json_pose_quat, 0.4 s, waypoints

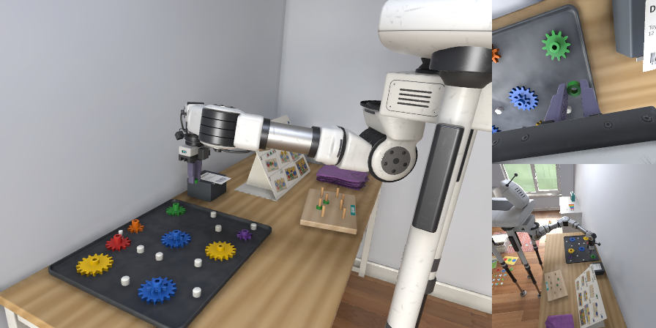R 826 -2 134, 1 1 -100, 13 -99 -1, 21. Base. Camera 59 761 553, 56 -77 -32, -80 -60 5
{"arm": {"position": [0.826, -0.002, 0.134], "rotation": [0.004, -0.998, -0.067, -0.003], "gripper": 0.021}, "base": [0.000, 0.000, 0.000]}

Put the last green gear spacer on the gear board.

{"arm": {"position": [0.737, -0.130, 0.133], "rotation": [0.002, -0.998, -0.066, 0.000], "gripper": 0.000}}
